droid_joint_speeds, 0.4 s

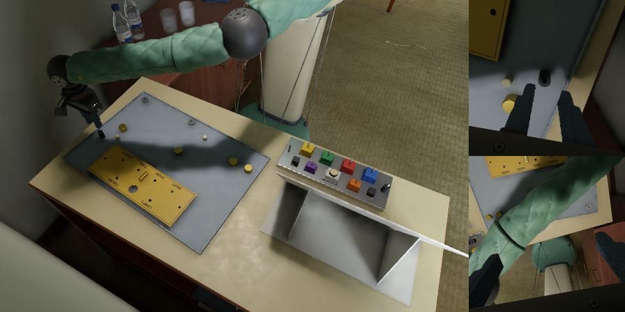R joints 115 35 -94 101 -68 97 -113, 736 -83 1364, 0 0 -100, 0 -100 0, 110. L joints 83 -8 -102 55 90 -76 67, 860 -287 906, 0 0 -100, 6 -100 0, 29. Torso joints 764. Camera 1184 457 1660, -49 -30 -82, -53 85 1

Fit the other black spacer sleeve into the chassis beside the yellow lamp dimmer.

[0.00, 0.00, 0.00, 0.00, 0.00, 0.00, 0.00, 0.00, 0.00, 0.01, 0.00, 0.02, 0.00, 0.00, 0.01, 0.74, 0.000]
